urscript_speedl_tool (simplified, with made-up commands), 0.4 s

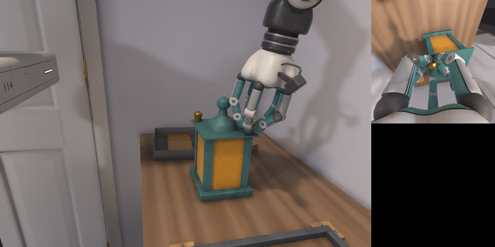R 140 166 464, -17 98 11, -63 -20 75, 16, tips 0 -16 146, 15 -5 146, 9 13 146, -10 13 147, -16 -5 147. Base. Camera 342, 0 34 94, 100 -1 0

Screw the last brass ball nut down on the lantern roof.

speedl(in_tool([-0.001, 0.000, 0.000, -0.01, 0.00, 1.71]), a=5)
rq_move(254)
set_thumb([0.000, 0.010, -0.006])
set_index([-0.013, 0.005, -0.008])
set_middle([-0.008, -0.012, -0.008])
set_ring([0.008, -0.011, -0.008])
set_little([0.015, 0.004, -0.009])
set_base([0.000, 0.000, 0.000])
